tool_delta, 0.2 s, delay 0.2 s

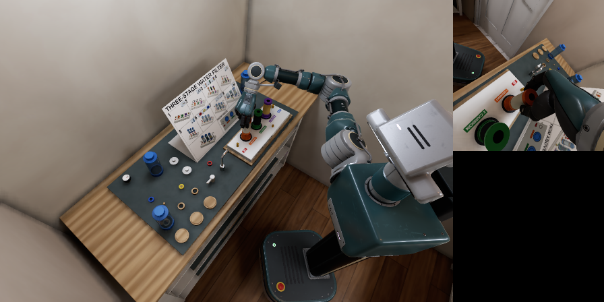R 92 804 711, -1 100 0, -38 0 -93, 32, tips 15 23 124, 24 69 125, 6 70 125, -10 43 56, -22 41 51. Base. Camera 954, 0 82 57, 100 0 0

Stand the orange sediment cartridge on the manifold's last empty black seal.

R502502506500500500485t502525493i498486496m500486495r500499500l501499501 B500500500
